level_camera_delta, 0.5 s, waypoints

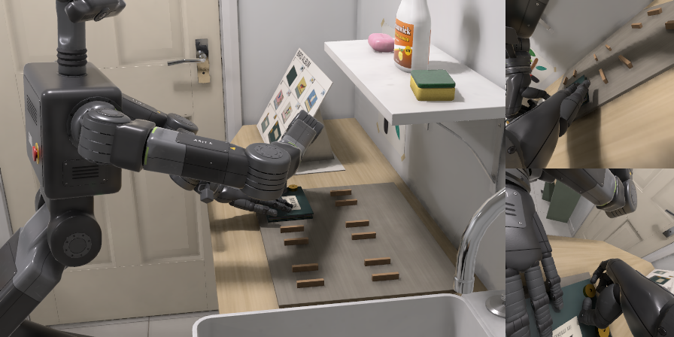R 19 758 1591, 0 100 0, -77 0 64, 18, tips 17 24 106, 17 70 108, 7 44 74, -10 40 66, -21 39 60. L -26 792 1455, 21 98 5, -95 22 -23, 30, tips 56 -104 74, 26 -144 96, 4 -154 101, -18 -145 97, -40 -123 85. Base. Camera 1560, -1 40 92, 100 3 0

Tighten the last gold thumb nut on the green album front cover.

R500501501500460500499t500499500i500500500m500499499r500500500l500500500 L497510501498500508485t500501500i500500500m501525521r500500500l500500500 B500500500
